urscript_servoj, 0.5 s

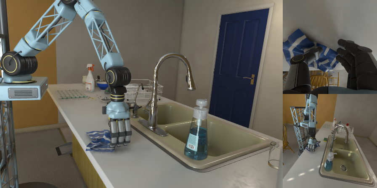R joints 32 43 -19 104 21 37 20, 519 -479 945, 0 -1 -100, 13 -99 1, 45, tips 0 -35 176, 30 33 178, 0 33 178, -30 33 178. Torso joints 586. Camera 341 -1307 1332, 32 93 -21, 95 -31 5
servoj([0.5606, 0.7437, -0.3236, 1.8110, 0.3605, 0.6379, 0.3495])
rq_move(180)
set_thumb([0.000, -0.035, 0.176])
set_index([0.030, 0.033, 0.178])
set_middle([0.000, 0.033, 0.178])
set_ring([-0.030, 0.033, 0.178])
set_torso([0.586])

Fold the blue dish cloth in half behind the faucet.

servoj([0.5732, 0.7489, -0.3108, 1.8223, 0.3621, 0.6134, 0.3243])
rq_move(181)
set_index([0.030, 0.032, 0.178])
